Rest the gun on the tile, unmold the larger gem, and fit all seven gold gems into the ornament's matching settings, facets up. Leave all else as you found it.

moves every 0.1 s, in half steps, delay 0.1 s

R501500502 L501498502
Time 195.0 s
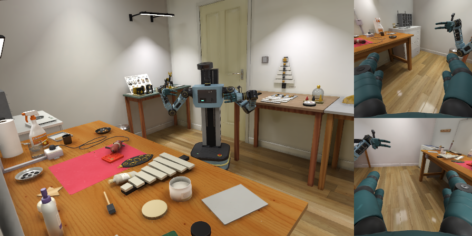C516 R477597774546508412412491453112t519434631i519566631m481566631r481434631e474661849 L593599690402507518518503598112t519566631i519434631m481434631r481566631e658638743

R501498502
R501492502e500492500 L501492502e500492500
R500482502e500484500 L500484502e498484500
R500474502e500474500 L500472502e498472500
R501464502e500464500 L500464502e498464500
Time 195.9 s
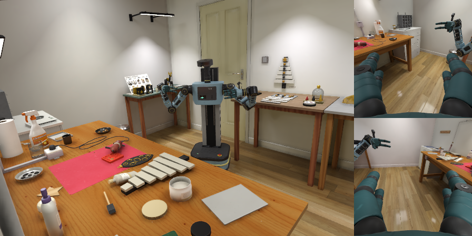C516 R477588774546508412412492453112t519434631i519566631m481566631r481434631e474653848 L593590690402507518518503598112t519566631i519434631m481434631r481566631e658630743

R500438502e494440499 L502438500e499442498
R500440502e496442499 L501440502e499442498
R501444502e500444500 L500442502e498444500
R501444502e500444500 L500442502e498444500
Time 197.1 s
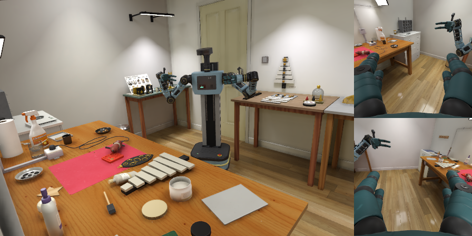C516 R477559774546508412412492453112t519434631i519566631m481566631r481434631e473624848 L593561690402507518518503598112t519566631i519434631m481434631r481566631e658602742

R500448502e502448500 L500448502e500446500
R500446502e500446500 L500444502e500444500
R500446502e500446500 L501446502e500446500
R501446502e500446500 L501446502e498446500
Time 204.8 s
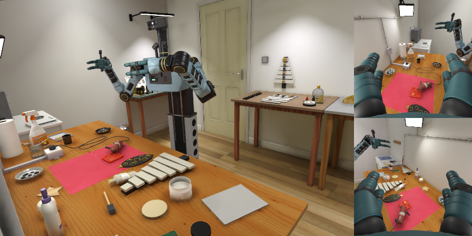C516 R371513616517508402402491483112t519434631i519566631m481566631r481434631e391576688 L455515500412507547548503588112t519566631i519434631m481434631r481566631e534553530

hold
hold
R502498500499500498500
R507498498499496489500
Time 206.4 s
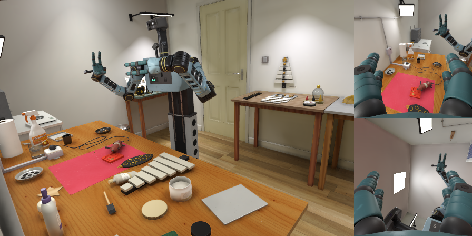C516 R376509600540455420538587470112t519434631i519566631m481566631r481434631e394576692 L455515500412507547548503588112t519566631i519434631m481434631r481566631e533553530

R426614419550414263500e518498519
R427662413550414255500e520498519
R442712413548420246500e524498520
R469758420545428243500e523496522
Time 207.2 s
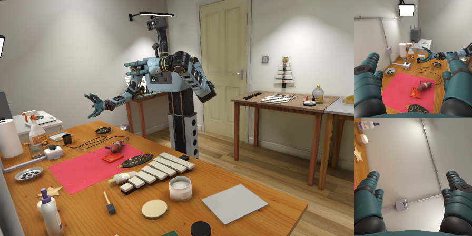C516 R362577574477486404475405520112t519434631i519566631m481566631r481434631e402576698 L455515500412507547548503588112t519566631i519434631m481434631r481566631e533553530

R584654484553514350500e526526480
R578588485548512393500e524530469
R573550488546506419500e520530464
R574530494540502432500e518528463
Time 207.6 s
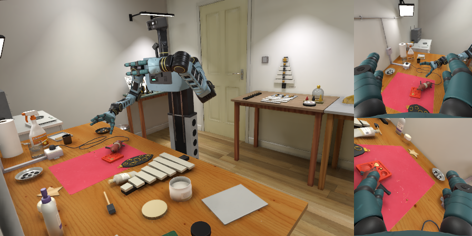C516 R376605571479535409410456503112t519434631i519566631m481566631r481434631e407580696 L455515500412507547548503588112t519566631i519434631m481434631r481566631e533553530

R574518500535498443500e515524465
R569510505531496452500e512520468
R562504508526494461500e509518471
R550500507522494471500e506514475
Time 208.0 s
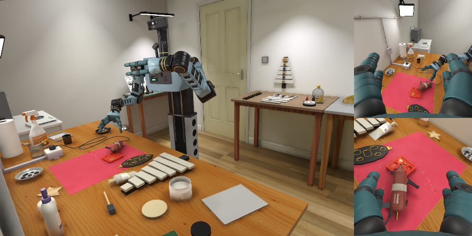C516 R388609571495557418401487497112t519434631i519566631m481566631r481434631e410584691 L455515500412507547548503588112t519566631i519434631m481434631r481566631e533553530

R537498507516496479500
R523498506510498486500
hold
hold
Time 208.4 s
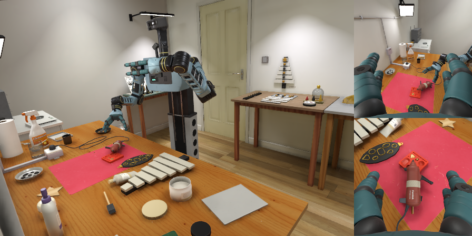C516 R394609572504564423400500495112t519434631i519566631m481566631r481434631e411586688 L455515500412507547548503588112t519566631i519434631m481434631r481566631e533553530

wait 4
R499498504
hold
hold
hold
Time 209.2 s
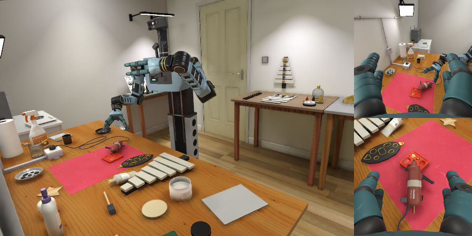C516 R394609572504564423400500494112t519434631i519566631m481566631r481434631e411586688 L455515500412507547548503588112t519566631i519434631m481434631r481566631e533553530

R501522496t500507500i500493500m500493500r500507500
R499546489t500512500i500488500m500488500r500512500
R498568483500502500500t500511500i500489500m500489500r500511500
R497578479t500511500i500489500m500489500r500511500
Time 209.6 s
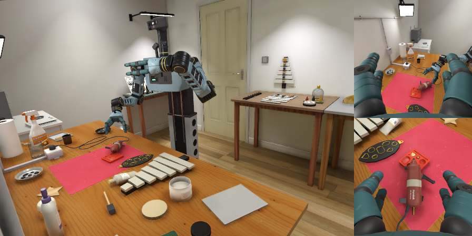C516 R394613571504564423400500494098t519443631i519558632m481558632r481442632e412586687 L455515500412507547548503588112t519566631i519434631m481434631r481566631e533553530

R499576479500504502500t500505500i500497500m500497500r500503500
R501568482t500505501i500493501m500493501r500507501
R500558484t500503500i500497500m500497500r500503500
R500554485t500503499i500497499m500497499r500503499
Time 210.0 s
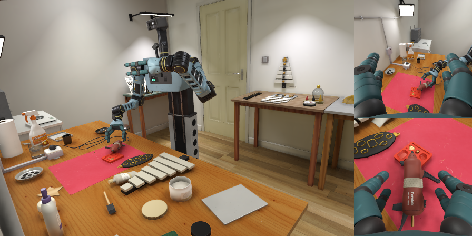C516 R394626567503564423400500496083t519451632i519550632m481550632r481450632e414588684 L455515500412507547548503588112t519566631i519434631m481434631r481566631e533553530

R500548485t500502499i500498499m500498499r500502499
R501542488i500497500m500497500r500503500
R502528492t500509500i500486500m500486500r500514500
Rt500501500i500499500m500499500r500501500
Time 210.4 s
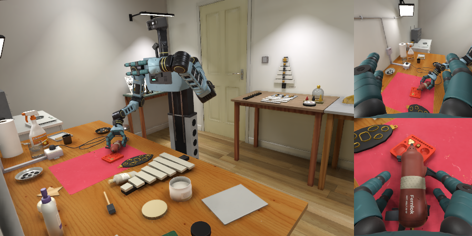C516 R394633565503564423400500496077t519454631i519547631m481547631r481453631e414589680 L455515500412507547548503588112t519566631i519434631m481434631r481566631e533553530

Rt500498500
hold
hold
Rr500499500
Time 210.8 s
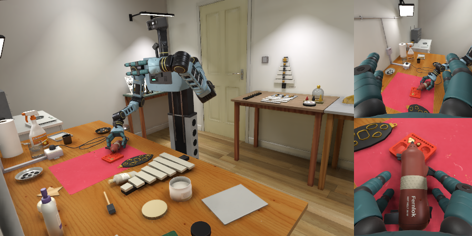C516 R394635564502564423400499496075t519454631i519546631m481546631r481454631e414590679 L455515500412507547548503588112t519566631i519434631m481434631r481566631e533553530

Rt500512500i500488500m500488500r500512500
Ri500488500m500488500r500512500
Rt500512500i500489500m500489500r500511500
Rt500512500i500488500m500488500r500512500
Rt500511500i500488500m500488500r500504500
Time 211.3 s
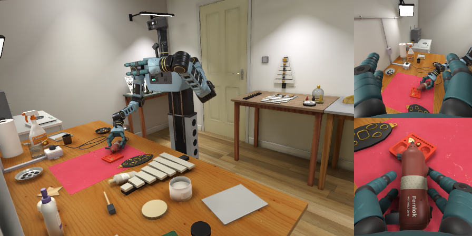C516 R394635564502564423400499496054t519466631i519536631m481536631r481464631e415590679 L455515500412507547548503588112t519566631i519434631m481434631r481566631e533553530

Rt500500499i500498499m500498499r500502499
Rt500500499i500495498m500494498r500507498
Rt500501499i500495498m500493498r500509498
Rt500509498i500488497m500487497r500514497
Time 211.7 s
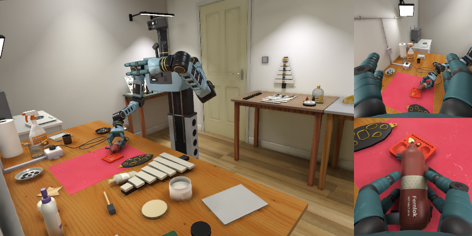C516 R394635564502564423400499496040t519472631i519528631m481530631r481470631e415590679 L455515500412507547548503588112t519566631i519434631m481434631r481566631e533553530

Rt500509499i500488498m500486497r500513498
Rt500508499i500488498m500485497r500513498
Rt500508498i500487497m500483496r500513497
Rt500509498i500485496m500482495r500514497
R500498502i500484495m500480494r500516495
Rt500510497i500483495m500479494r500517495
Rt500511497i500482494m500478493r500518495
R500488502t500512496i500481493m500476492r500519494
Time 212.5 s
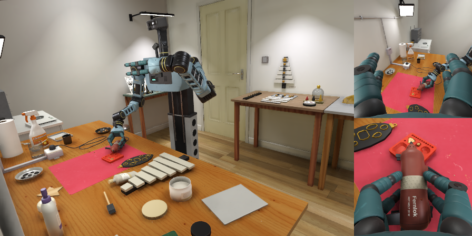C516 R394635564502564423400499496033t519476630i519525630m481528631r481475630e415590679 L455515500412507547548503588112t519566631i519434631m481434631r481566631e533553530

R500470502i500479493m500475491r500520493
R500448502t500508498i500487496m500481494r500514496
R500430502
R498416500500498500500
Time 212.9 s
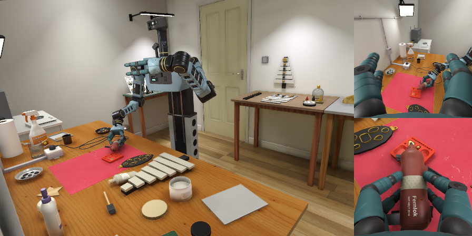C516 R394631564502564423400499496031t519476630i519524630m481528631r481475630e414589680 L455515500412507547548503588112t519566631i519434631m481434631r481566631e533553530

R493412494500496500500t500509497i500484495m500479493r500517495
R484406483500490500500t500511497i500482494m500476492r500519494
R470398472500484500500t500513496i500480493m500474491r500522493
R460388461500478498500
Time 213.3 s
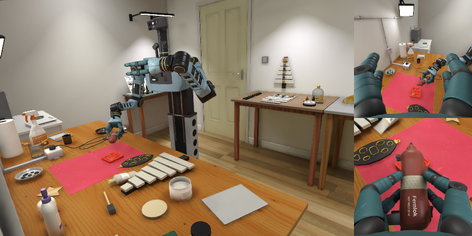C516 R393617563504564424400499494031t519476630i519524630m481528631r481475630e412589679 L455515500412507547548503588112t519566631i519434631m481434631r481566631e533553530

R454384455500476500500
R450380452500474500500t500512497m500475491
R449380450500472500500
R449378450498472500500
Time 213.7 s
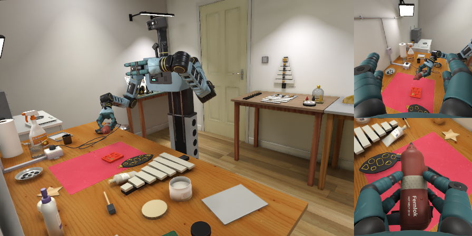C516 R387601557513565425401500483031t519477630i519524630m481528631r481475630e398586667 L455515500412507547548503588112t519566631i519434631m481434631r481566631e533553530

R451380450498472500500
R453384451498474500500
R456390454500476500500
R460404461500480500500
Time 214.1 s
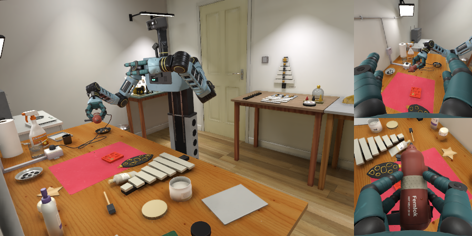C516 R378579547526565428406500466031t519477630i519524630m481528631r481475630e385578651 L455515500412507547548503588112t519566631i519434631m481434631r481566631e534553530

R470424472498484500500
R480448482498490500500
hold
R496488499
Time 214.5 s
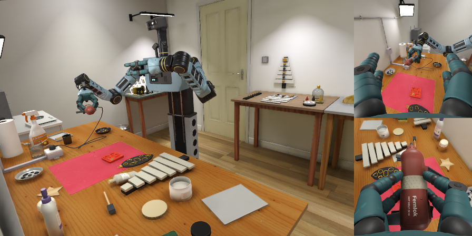C516 R372566541534564432410501456031t519477630i519524630m481528631r481475630e379569640 L455515500412507547548503588112t519566631i519434631m481434631r481566631e534554530

hold
R501498502
hold
R501498502
hold
B501501501
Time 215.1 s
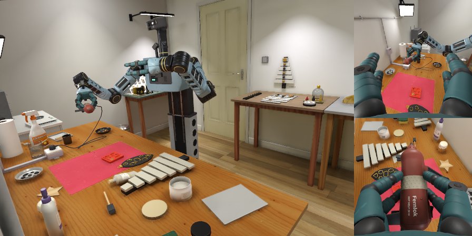C516 R372564540534564431410500456031t519477630i519524630m481528631r481475630e379568639 L455515500412507547548503588112t519566631i519434631m481434631r481566631e534553530

B504506502
B508513505
B513520508
B517526511
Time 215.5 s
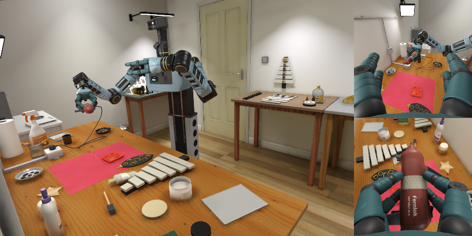C516 R374564536535564432411501455031t519477630i519524630m481528631r481475630e380568635 L457515497412507546547503588112t519566631i519434631m481434631r481566631e535553528

B521532514
B524537516
B527542518
B530547520
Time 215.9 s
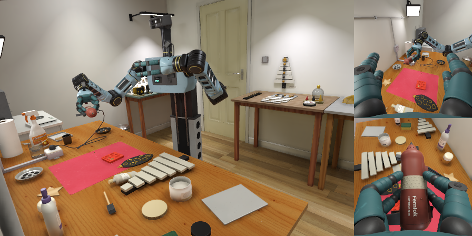C516 R385565515538564433413501451031t519477630i519524630m481528631r481475630e386568617 L470515479410507543543503590112t519566631i519434631m481434631r481566631e546553515

B532552522
B535555523
B536558524
B538559525
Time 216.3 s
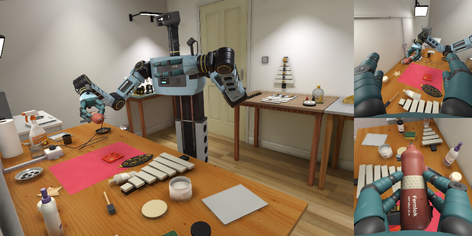C516 R404564484542564436416500445031t519477630i519524630m481528631r481475630e398568587 L491515454407507537537503593112t519566631i519434631m481434631r481566631e563553496

B538561526
B539561526
B538561526
B538560525
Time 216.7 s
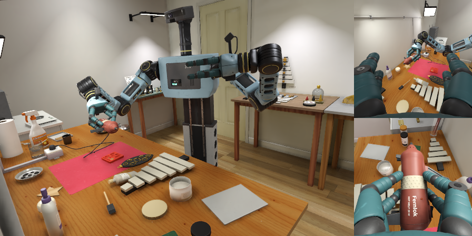C516 R425565454546564439420500440031t519477630i519524630m481528631r481475630e414568552 L514515429405507530530503595112t519566631i519434631m481434631r481566631e586554474

B537559524
B536556523
B533552523
B531548521
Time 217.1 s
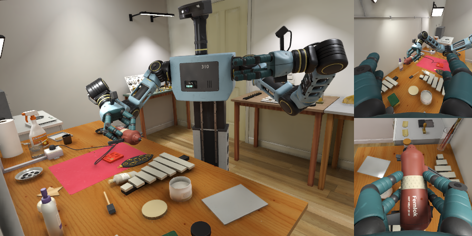C516 R454565419551564443425500434031t519477630i519524630m481528631r481475630e432568520 L545515402403507522523503597112t519566631i519434631m481434631r481566631e610554454

B528544519
B525540516
B521534514
B518528512
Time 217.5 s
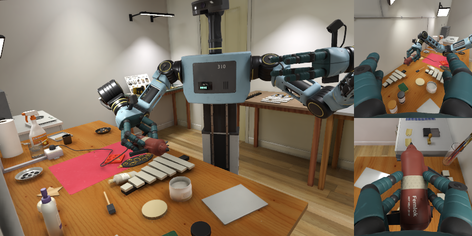C516 R472565400554564446429500430031t519477630i519524630m481528631r481475630e448568496 L564515387402507518518503598112t519566631i519434631m481434631r481566631e629554441

B514521510
B510515506
B505508503
Rt499511497i501480494m501474491r501522493
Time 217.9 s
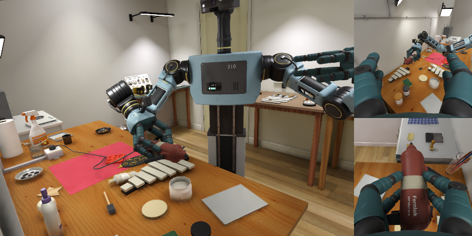C516 R484565388555564447431500428031t519477630i519524630m481528631r481475630e456568484 L576515378401507515515503599112t519566631i519434631m481434631r481566631e639554434

hold
Ri501480494m501474491r501522493
Ri501480493m501474490r501522492
Ri501480493m501474490r501522492
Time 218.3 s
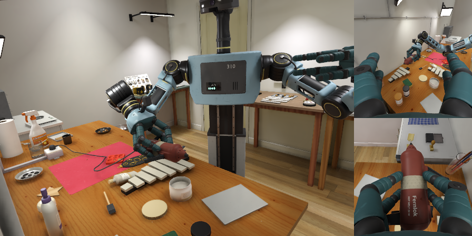C516 R484564389556564447431500428031t518476630i519524630m481528631r481475630e457568483 L576515379401507515515503599112t519566631i519434631m481434631r481566631e640554434

Ri501481493m501474490r501522492
Ri501481494m501474491r501522493
Ri501481493m501474490r501522492
Ri501481493m501474490r501522492
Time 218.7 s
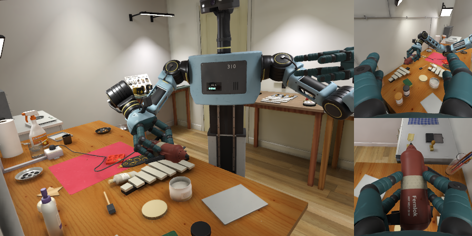C516 R484565388556564447431500428031t518476630i519524630m481528631r481475630e457568483 L576515378401507515515503599112t519566631i519434631m481434631r481566631e640553434

Ri501481493m501474490r501522492
Ri501481494m501474491r501522492
hold
hold
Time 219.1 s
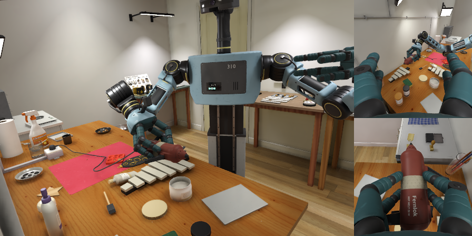C516 R484565388556564447431500428031t518476630i519523630m481528631r481475630e457568483 L576515378401507515515503599112t519566631i519434631m481434631r481566631e640553434

hold
hold
hold
R517496498500490500500
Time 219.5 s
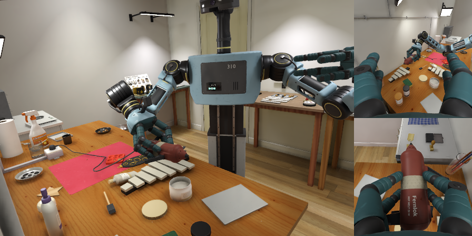C516 R484564388556564447431500428031t518476630i519524630m481528631r481475630e457568483 L576515378401507515515503599112t519566631i519434631m481434631r481566631e640553434

R535494492501480502500
R557492486501468504500
R571490481501462504500
R578490479501458504500
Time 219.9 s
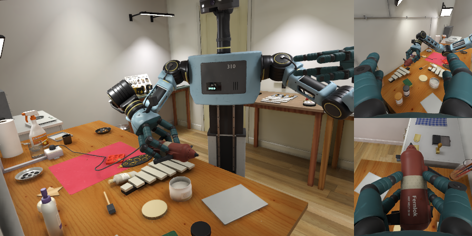C516 R490564387561565455440500420031t518476630i519524630m481528631r481475630e459566480 L576515378401507515515503599112t519566631i519434631m481434631r481566631e640553434

R582488480501456504500
R577490482501458504500
R570490485501462504500
R557490488501470502500
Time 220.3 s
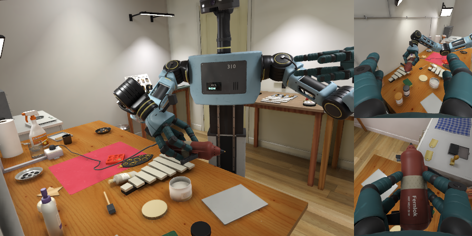C516 R504563383568567471462500408031t518476630i519524630m481528631r481475630e465560470 L576515378401507515515503599112t519566631i519434631m481434631r481566631e640554434

R541492492501478502500
R523494498
R510496501500494500500
hold
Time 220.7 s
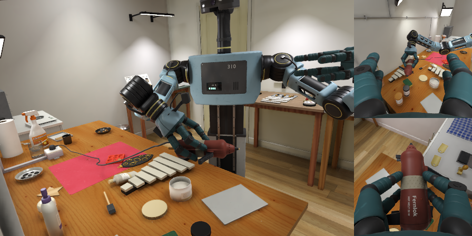C516 R511562381570568481473500404031t518476630i519524630m481528631r481475630e470554464 L576515378401507515515503599112t519566631i519434631m481434631r481566631e640554434

hold
hold
hold
hold
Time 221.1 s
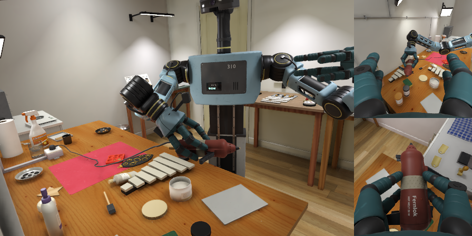C516 R511562381571568481474500404031t518476630i519524630m481528631r481475630e470554463 L576515378401507515515503599112t519566631i519434631m481434631r481566631e640554434

hold
hold
hold
hold
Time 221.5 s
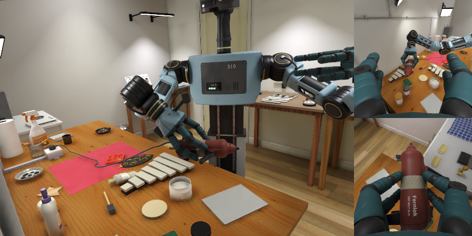C516 R511562381571568481474500404031t518476630i519524630m481528631r481475630e470554463 L576515378401507515515503599112t519566631i519434631m481434631r481566631e640554434

hold
hold
hold
hold
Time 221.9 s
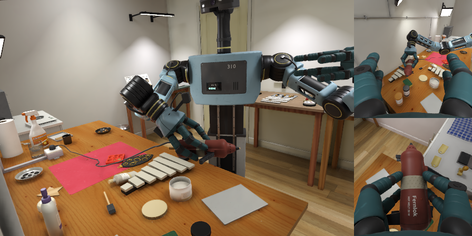C516 R511562381571568481474500404031t518476630i519524630m481528631r481475630e470554463 L576515378401507515515503599112t519566631i519434631m481434631r481566631e640554434

hold
R505526514500494502500
R511554523500490502500
R516584533500486502500
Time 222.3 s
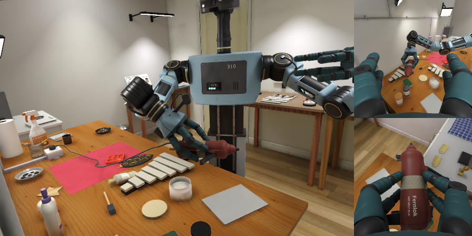C516 R511564382571568482475500403031t518476630i519524630m481528631r481475630e470554463 L576515378401507515515503599112t519566631i519434631m481434631r481566631e640554434

R519598538501482502500
R520606542501480504500
R522610543501480504500
R522610543499482504500
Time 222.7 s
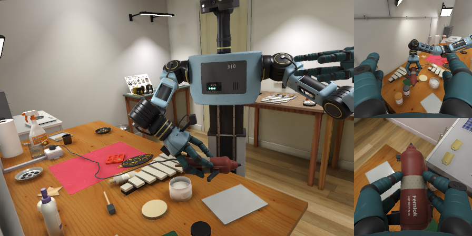C516 R514578387571569488483500401031t518476630i519524630m481528631r481475630e471562468 L576515378401507515515503599112t519566631i519434631m481434631r481566631e640553434

R522610543500482502500
R522610543500482502500
R522610543501480502500
R524610543501480504500
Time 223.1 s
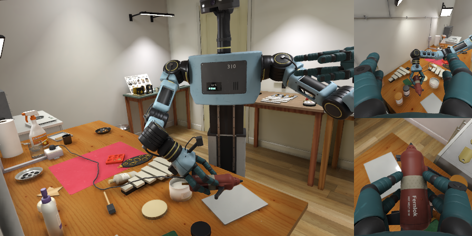C516 R518599395571570496495499400031t518476630i519524630m481528631r481475630e473569473 L576515378401507515515503599112t519566631i519434631m481434631r481566631e640553434

R524606545501480504500
R527596548499482504500
R532582552500484502500
R538564553500488502500
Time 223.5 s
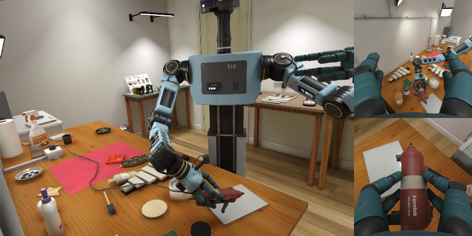C516 R523617402570572504506500400031t518476630i519524630m481528631r481475630e476573476 L576515378401507515515503599112t519566631i519434631m481434631r481566631e640553434

R541546556500490502500
R545534557500490502500
R547526559500490500500
R549524560500490500500
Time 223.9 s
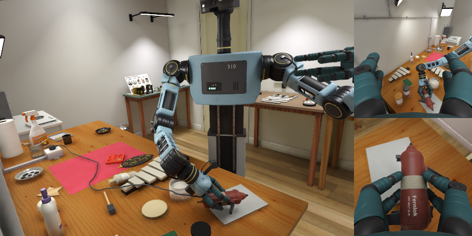C516 R530625411568573508512500401031t518476630i519524630m481528631r481475630e478578481 L576515378401507515515503599112t519566631i519434631m481434631r481566631e640553434

R549522560500492500500
R544518553500492500500
R536516544
R523508531
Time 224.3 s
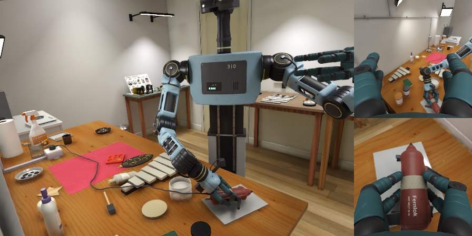C516 R538629420568573511517499401031t518476630i519524630m481528631r481475630e479583487 L576515378401507515515503599112t519566631i519434631m481434631r481566631e640553434

hold
hold
Rt500510498m500474490
hold
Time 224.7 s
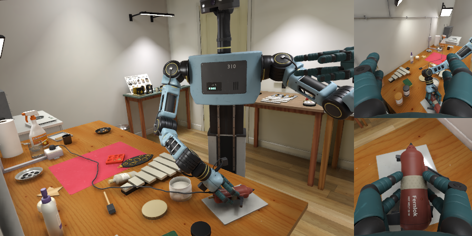C516 R540630423568573512518500402031t518476630i519523630m481528631r481475630e480584489 L576515378401507515515503599112t519566631i519434631m481434631r481566631e640553434

hold
R499504504500498500500
R499512506
R499516506
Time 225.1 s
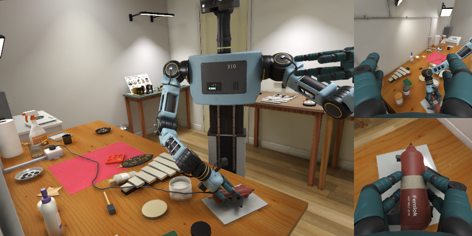C516 R540631423568573513519500402031t518476630i519523630m481528631r481475630e480584489 L576515378401507515515503599112t519566631i519434631m481434631r481566631e640553434

R499518506
R499516506
R498514508
R499510506
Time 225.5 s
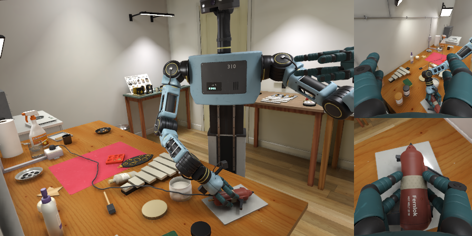C516 R540634423568572513519500402031t518476630i519523630m481528631r481475630e480584489 L576515378401507515515503599112t519566631i519434631m481434631r481566631e640553434

hold
hold
hold
R500498502500500500500
hold
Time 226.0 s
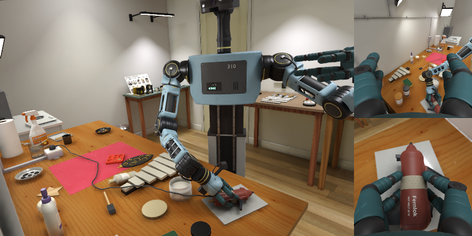C516 R540634424568572513519500402031t519476630i519523630m481528631r481475630e481584490 L576515378401507515515503599112t519566631i519434631m481434631r481566631e640553434

hold
hold
R500498502500500500500
hold
